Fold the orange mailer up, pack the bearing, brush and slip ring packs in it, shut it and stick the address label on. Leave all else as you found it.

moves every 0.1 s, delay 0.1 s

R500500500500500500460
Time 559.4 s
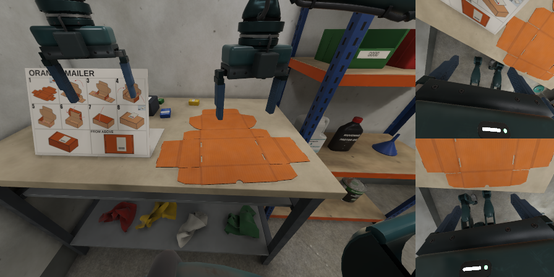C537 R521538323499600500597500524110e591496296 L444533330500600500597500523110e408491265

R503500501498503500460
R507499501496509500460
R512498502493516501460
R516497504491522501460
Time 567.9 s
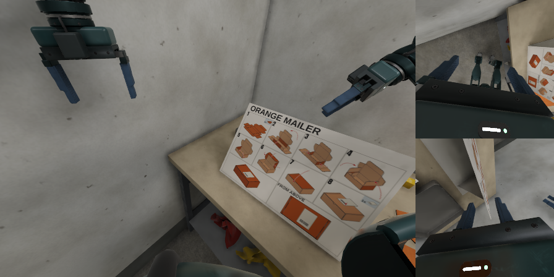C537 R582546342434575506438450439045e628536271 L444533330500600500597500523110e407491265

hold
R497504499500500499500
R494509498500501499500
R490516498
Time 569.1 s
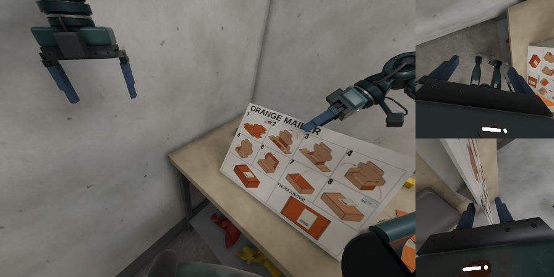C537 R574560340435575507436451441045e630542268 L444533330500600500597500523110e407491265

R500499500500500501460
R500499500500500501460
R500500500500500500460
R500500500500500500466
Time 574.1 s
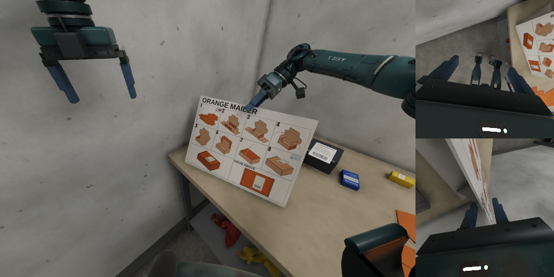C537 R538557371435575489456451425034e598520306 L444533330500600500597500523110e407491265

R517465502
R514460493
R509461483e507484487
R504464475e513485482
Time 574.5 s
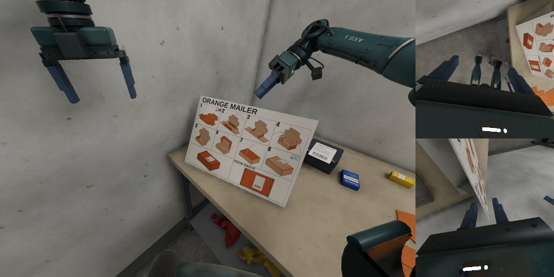C537 R543543369435575489456451425034e598517305 L444533330500600500597500523110e407491265

R500469471e516490481
R498475474e513492485
R499483481
R500491490
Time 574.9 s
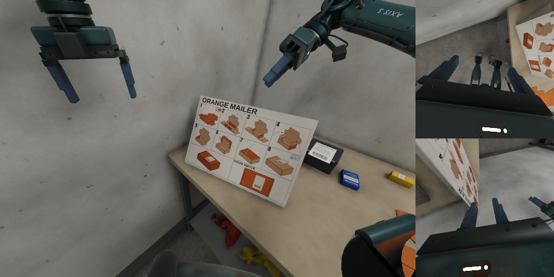C537 R543531359435575489456451425034e604512298 L444533330500600500597500523110e408491265

hold
hold
hold
B499499497
B496497488
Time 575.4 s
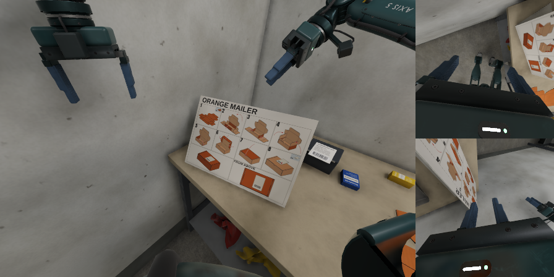C537 R543530357435575489456451425034e605511296 L444533330500600500597500523110e408491265

B491494474
B486491460
B482488448
B479486439
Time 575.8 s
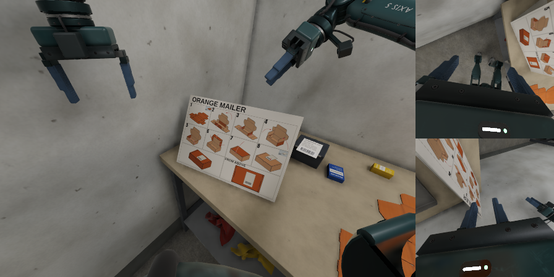C537 R543530357435575488456451425034e608511293 L444533330500600500597500523110e410491266

B476484431
B474483425
B473483422
B473483423
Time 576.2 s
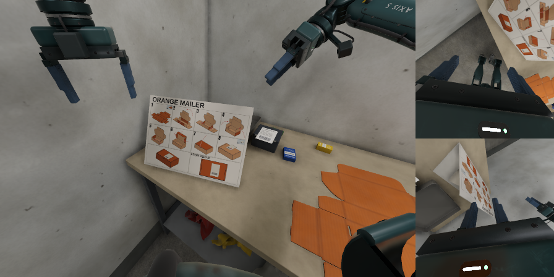C537 R543530357435575489456451425034e608511292 L444533330500600499597500523110e410491266

B474483425
B476484430
B478486438
B482489448
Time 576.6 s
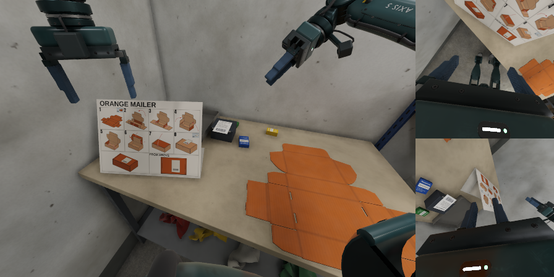C537 R543530357435575489456451425034e607511293 L444533330500600499597500523110e409491266

B486491460
B491494473
B496497486
B499498492
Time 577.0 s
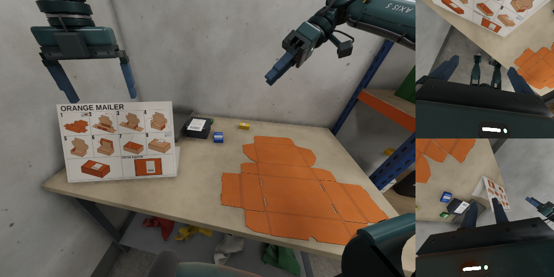C537 R543529357435575489456451425034e605511296 L444533330500600500597500523110e407491265

B498494486
B496489473
B494484458
B493479446
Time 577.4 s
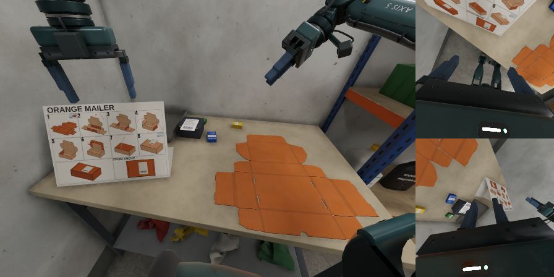C537 R543529357435576489456451425034e606511296 L444533330500600500597500523110e408491265

B491476437
B490473430
B488471424
B488471422
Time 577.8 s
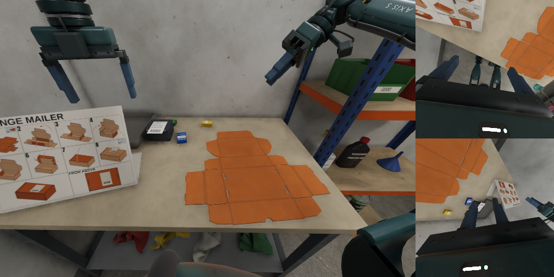C537 R543530357435575489456451425034e605511296 L444533330500600499597500523110e408491265

B488471422
B489472425
B490474431
B491477439
